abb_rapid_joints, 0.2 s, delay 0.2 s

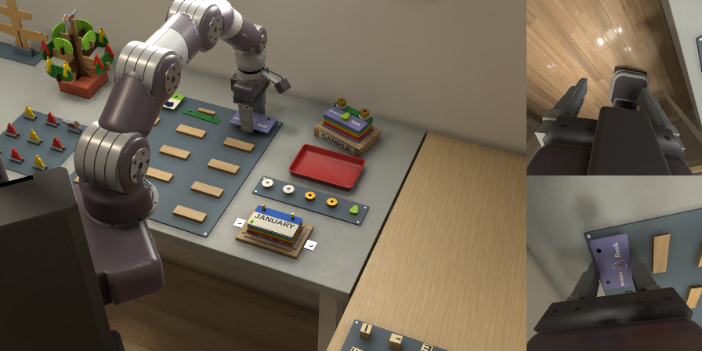R joints 46 58 20 57 0 45 -91, 422 -561 25, 1 0 -100, -70 71 -1, 55. L joints 7 34 14 103 0 30 -7, 451 235 100, 0 0 -100, 0 -100 0, 94. Torso joints 731. Base. Camera -987 -96 1235, 69 -24 -69, -35 -94 -3
T_ROB_R: MoveAbsJ [46.0,57.7,19.6,57.1,0.4,44.9,-91.0], vmax, fine, tool0;
T_ROB_R: g_MoveTo 55.2;
T_ROB_L: MoveAbsJ [7.0,33.8,13.7,103.0,-0.1,29.5,-6.9], vmax, fine, tool0;
T_ROB_L: g_MoveTo 94.0;
Set_torso [730.9];
Set_base [0.0,0.0,0.0];

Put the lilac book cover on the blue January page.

T_ROB_R: MoveAbsJ [50.0,42.6,26.2,71.7,0.5,38.8,-95.1], vmax, fine, tool0;
T_ROB_R: g_MoveTo 50.3;
T_ROB_L: MoveAbsJ [7.0,33.7,13.7,103.1,-0.1,29.5,-6.9], vmax, fine, tool0;
Set_base [0.0,0.1,0.0];
